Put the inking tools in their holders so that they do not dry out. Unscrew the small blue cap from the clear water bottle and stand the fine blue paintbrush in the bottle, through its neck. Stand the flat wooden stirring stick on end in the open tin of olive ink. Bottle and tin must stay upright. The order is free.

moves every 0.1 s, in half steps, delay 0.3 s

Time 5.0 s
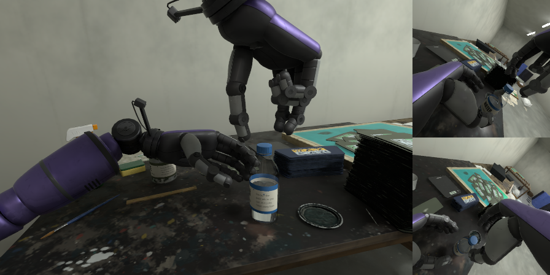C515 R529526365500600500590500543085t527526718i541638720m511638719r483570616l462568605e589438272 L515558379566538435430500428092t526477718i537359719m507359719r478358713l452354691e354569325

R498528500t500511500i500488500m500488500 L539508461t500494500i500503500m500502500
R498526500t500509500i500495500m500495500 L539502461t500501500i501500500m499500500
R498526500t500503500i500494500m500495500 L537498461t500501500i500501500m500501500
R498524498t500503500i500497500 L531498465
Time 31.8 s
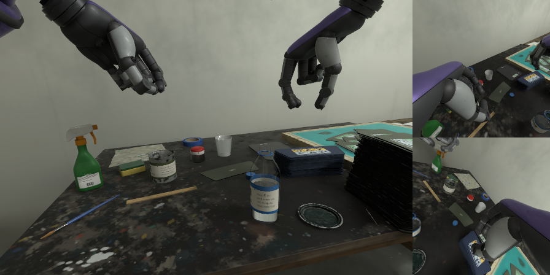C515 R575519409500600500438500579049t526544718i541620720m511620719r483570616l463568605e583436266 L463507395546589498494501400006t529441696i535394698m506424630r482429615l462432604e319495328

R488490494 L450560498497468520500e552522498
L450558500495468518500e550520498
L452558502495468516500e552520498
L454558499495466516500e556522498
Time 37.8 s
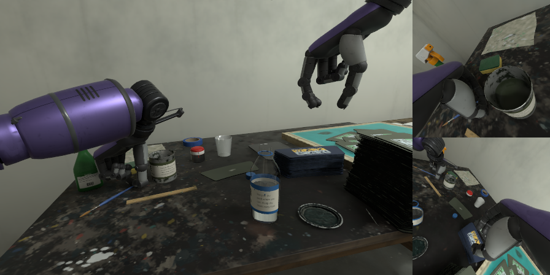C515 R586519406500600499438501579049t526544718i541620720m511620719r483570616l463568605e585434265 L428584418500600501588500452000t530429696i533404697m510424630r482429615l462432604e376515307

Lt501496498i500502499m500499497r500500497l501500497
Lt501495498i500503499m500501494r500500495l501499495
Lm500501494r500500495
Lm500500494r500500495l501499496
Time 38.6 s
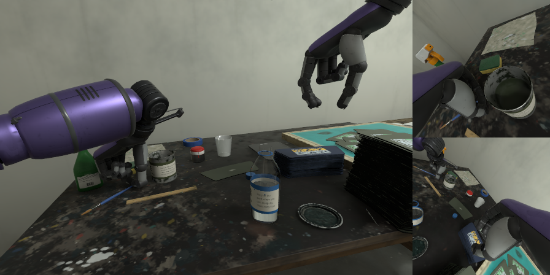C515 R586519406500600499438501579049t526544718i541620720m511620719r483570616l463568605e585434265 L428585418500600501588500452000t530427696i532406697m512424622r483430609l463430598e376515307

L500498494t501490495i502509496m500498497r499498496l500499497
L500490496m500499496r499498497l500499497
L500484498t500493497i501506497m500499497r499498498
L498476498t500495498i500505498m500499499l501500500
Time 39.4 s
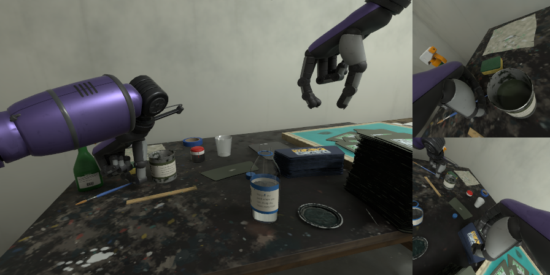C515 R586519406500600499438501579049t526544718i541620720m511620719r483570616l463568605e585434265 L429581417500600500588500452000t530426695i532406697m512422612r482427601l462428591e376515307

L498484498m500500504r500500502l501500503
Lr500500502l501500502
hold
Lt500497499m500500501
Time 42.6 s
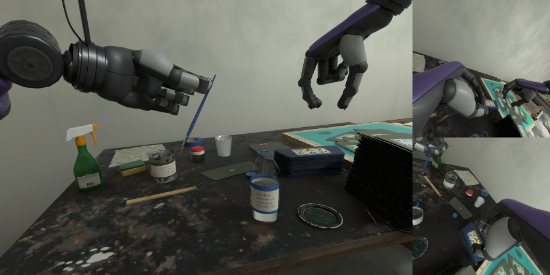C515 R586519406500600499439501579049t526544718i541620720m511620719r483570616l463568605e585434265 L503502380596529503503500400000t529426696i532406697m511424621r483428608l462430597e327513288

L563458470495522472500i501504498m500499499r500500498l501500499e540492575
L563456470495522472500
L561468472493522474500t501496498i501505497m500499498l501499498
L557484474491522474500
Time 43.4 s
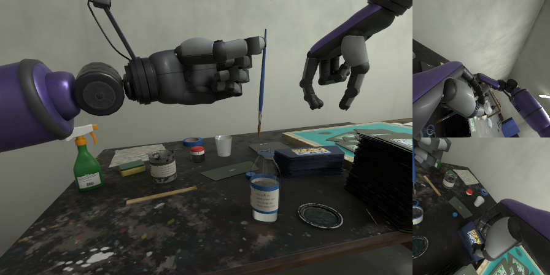C515 R587520405500600499439501580049t526544718i541620720m511620719r483570616l463568605e585434265 L530484366594485469469500405000t529426696i532406697m512423619r483428606l463429595e338511309

Lt501492497i501508496m500499497r499499497l500499498
hold
L500504496498500500500t501491496i502509495m500499497r500499497l501500498
L498508494498500498500
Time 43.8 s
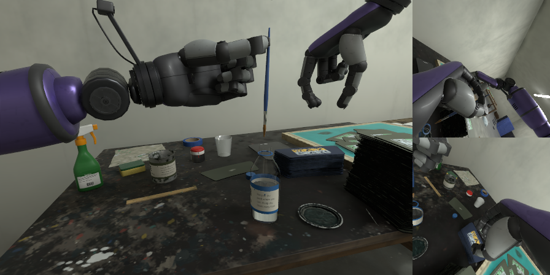C515 R586519406500600499439501579049t526544718i541620720m511620719r483570616l463568605e585434265 L531484365593484467467500406000t529426696i532406697m512423616r482427603l462428593e340510312

L496522496t501490495i502511494m500500497r500499497l501499498
L498534496
L500552498
L500566498t502490495m500499499r500499498l500500499
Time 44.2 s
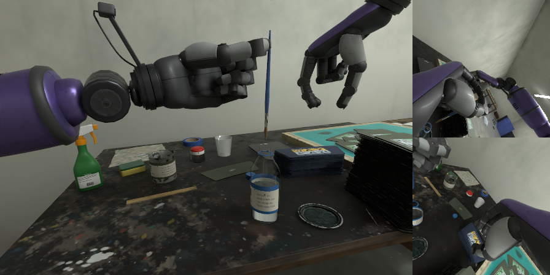C515 R586519406500600499438501579049t526544718i541620720m511620719r483570616l463568605e585434265 L531485365593483468467499406000t529426696i532406698m512422612r482426600l462428591e340511311

L498572496
L498572496
L498572496
L498572498
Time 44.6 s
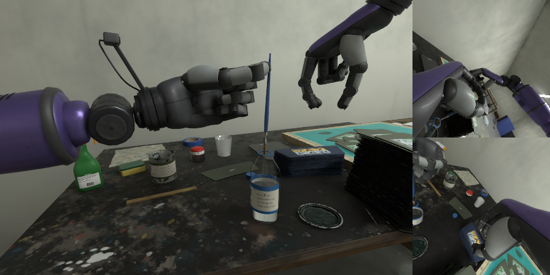C515 R586519406500600499439501579049t526544718i541620720m511620719r483570616l463568605e585434265 L531498365593483467467500406000t529426696i532406697m512421610r482425599l461427590e341512309

L498572498
L498570498e536508501
L500572498e538508499
L500572496e538504505
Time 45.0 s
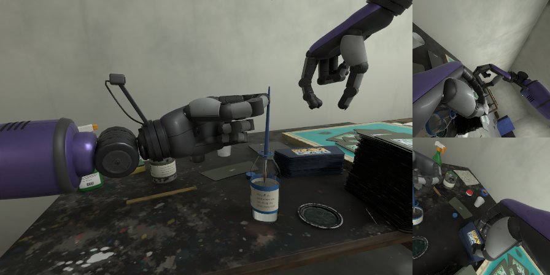C515 R587519406500600499439501579049t526544718i541620720m511620719r483570616l463568605e585434265 L531514365593482467467500406000t529426696i532406697m512421610r483425598l461427589e343513306

L498558498e534502509
L498538498e528502511
L498522496e522500513
L500512496e519498515
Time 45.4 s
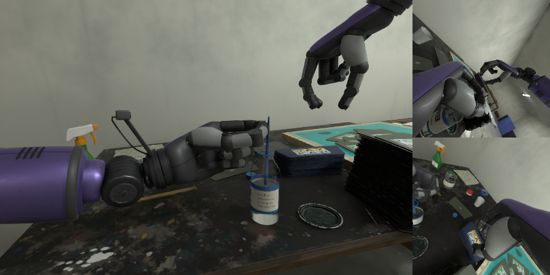C515 R587519406500600499439501579049t526544718i541620720m511620719r483570616l463568605e585434265 L531530365593482467467500406000t529426696i532406697m512421610r483425598l461427589e348515304

L500508498
hold
L498500498
hold
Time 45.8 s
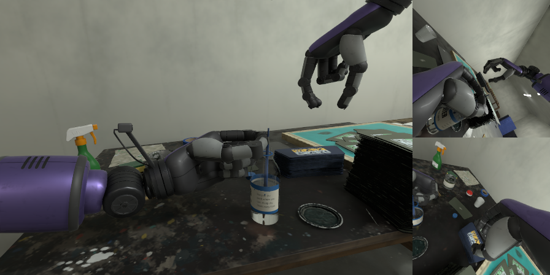C515 R586519406500600499439501579049t526544718i541620720m511620719r483570616l463568605e585434265 L531535365593482468467499406000t529426696i532406697m512421610r483425598l461427589e350516303

Lt501491496i502510495
Lt501496498i501505497
Lt500501500i500499500
Lt500502500i500498500
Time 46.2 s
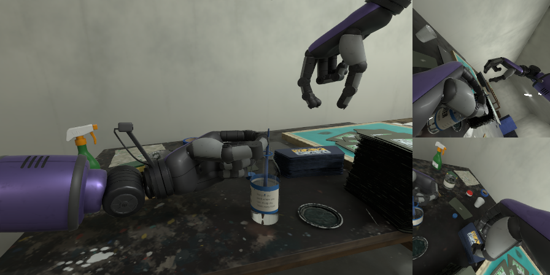C515 R586519406500600499438501579049t526544718i541620720m511620719r483570616l463568605e585434265 L531535365593483468467499406000t529426696i532406697m512421610r483425598l461427589e349516303

Lt500503500i500497500
Lt499505500i499496500
Lt499512500i499492500m500502506r500501503l501502503
Lt499521499i498485500m499501510r500501507l502504505
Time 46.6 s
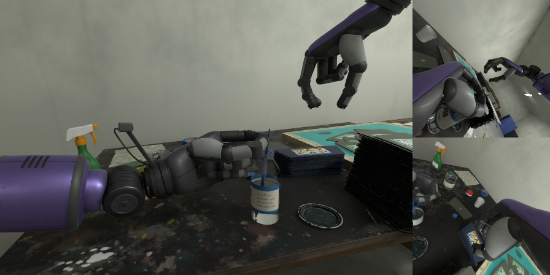C515 R586519406500600499438501579049t526544718i541620720m511620719r483570616l463568605e585434265 L531535365593483468467499406000t530427696i532405698m512421610r483425598l461427589e349516303

Lt499521500i499489501m500505510r500506508l501503509
Lt498516500m499501510r500503510l501501506
Lt499509500m500500509r500500507l501501504
Lt499504500m499499507r500499506l501500503
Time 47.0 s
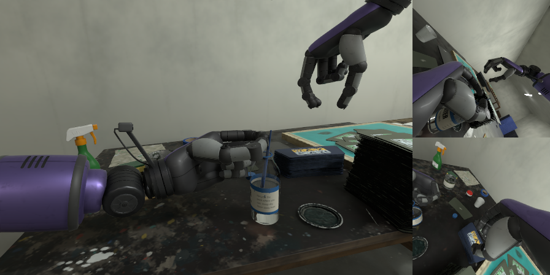C515 R586519406500600499438501579049t526544718i541620720m511620719r483570616l463568605e585434265 L531535365593483468467499406010t530443695i530392697m511422618r483427603l462430593e349516303

Lt499499500r500500504l501500503
Lt499496500m500500502r500500503l501500503
Lt499495500r500500502l500500503
Lt499495500l500500503
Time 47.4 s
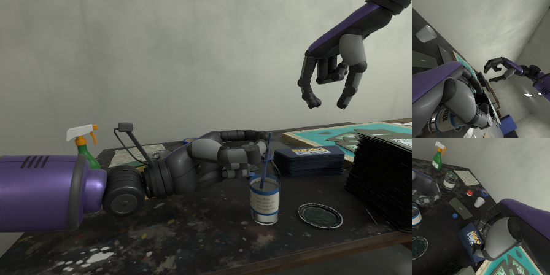C515 R586519406500600499438501579049t526544718i541620720m511620719r483570616l463568605e585434265 L531535365593483468467499406023t529456696i530390698m511424628r483429612l462431600e349516303

Lt499495500
Lt499495500
hold
Lt498497500
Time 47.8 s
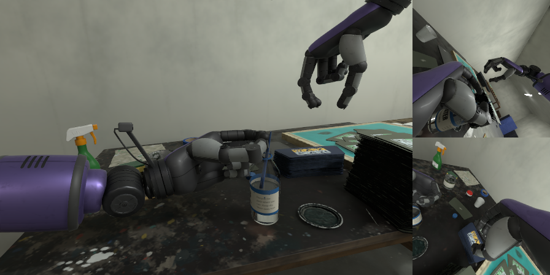C515 R586519406500600499438501579049t526544718i541620720m511620719r483570616l463568605e585434265 L531535365593483468467499406017t530450696i530390698m511424630r483429615l462431604e349516303

hold
hold
Lt498500500
Lt499501500
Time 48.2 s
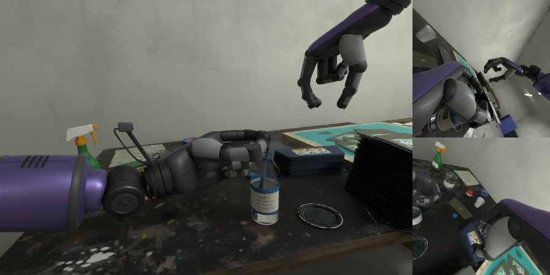C515 R586519406500600499438501579049t526544718i541620720m511620719r483570616l463568605e585434265 L531535365593483468467499406012t529445696i530390698m511424630r483429615l462431604e349516303

hold
L492476500
L482440505t499501500
L472416515
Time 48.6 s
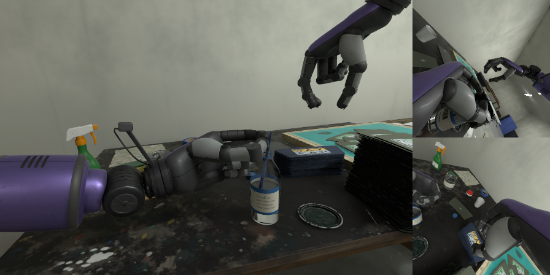C515 R586519406500600499438501579049t526544718i541620720m511620719r483570616l463568605e585434265 L531535365593483468467499406011t529444696i530390698m511424630r483429615l462431604e349516303

L467414523502500502500t501501500
L463432543504496510500
L462454563509492520500
L454472568511490528500
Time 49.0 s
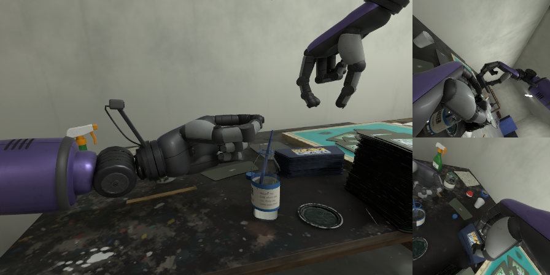C515 R585518406500600499438500578049t526544718i541620720m511620719r483570616l463568605e585434265 L527522367594484469468498405012t528445696i530390698m511424630r483429615l462431604e343514305

L440482564511490530500
L428488550511490532500
L421488539509488532500e443454546
L419488525509488532500
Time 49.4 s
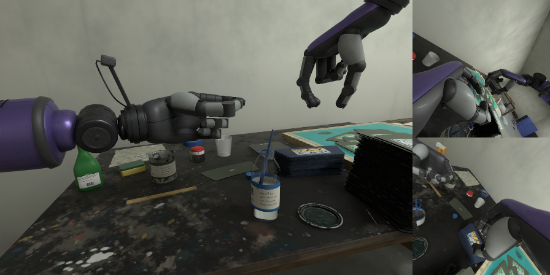C515 R585518406500600499438501578049t526544718i541620720m511620719r483570616l463568605e585434265 L518515381597504475475498403013t529446696i530390698m511424630r483429615l462431604e330508312

L416488517509488532500
L416490513507490532500
L416490513505492532500e454438558
L418492513503492534500e458432565
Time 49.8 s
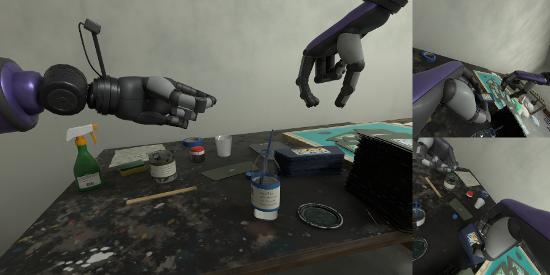C515 R585518407500600499438500578049t526544718i541620720m511620719r483570616l463568605e584433266 L499514390594531486486498401013t529446696i530390698m511424630r483429615l462431604e314498318

L418494513503492534500e468434565
L420498511503492534500e478438563
L420504511501492536500
L422518508499492536500
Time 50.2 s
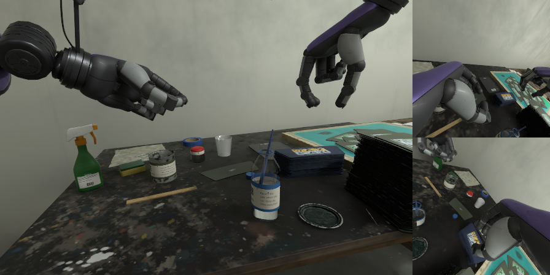C515 R585518406500600499438501578049t526544718i541620720m511620719r483570616l463568605e584433265 L480514394584555496496499400013t529446696i530390698m511424630r483429615l462431604e300486324

L428534504497492538500
L438552498497490538500
L450564494495490538500e549520530
L462576489495490538500e567536526
